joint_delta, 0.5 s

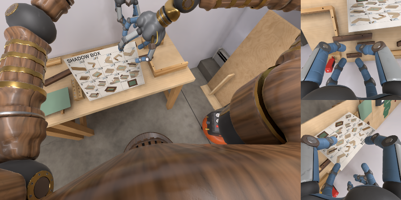R joints 64 100 -85 135 99 -42 47, 554 -54 365, 24 67 -70, 83 23 50, 109, tips 0 -64 179, 65 0 179, 0 64 179, -64 0 179. L joints 5 92 -74 64 85 -105 12, 776 -82 343, -1 0 -100, -69 72 1, 46, tips 0 33 179, 33 0 179, 0 -33 179, -33 0 179. Torso joints 323. Base. Camera 95 -20 745, 41 -11 -91, -26 -97 0

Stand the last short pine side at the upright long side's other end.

R503499501501502499497499i500500500m500500500r500500500 L498500500499500500501499t500500500i500500500m500500500r500500500 B558639462
